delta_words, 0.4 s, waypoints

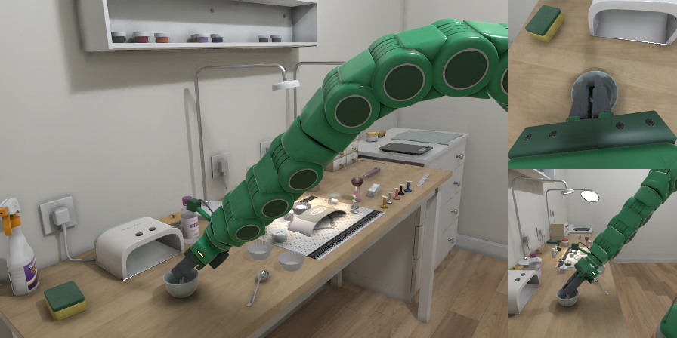R -183 450 795, -69 68 23, 31 0 95, 10. Camera 511, -1 27 96, 100 4 0

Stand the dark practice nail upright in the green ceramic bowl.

R right 1 down 3 away 1 tipaway 0 close 2
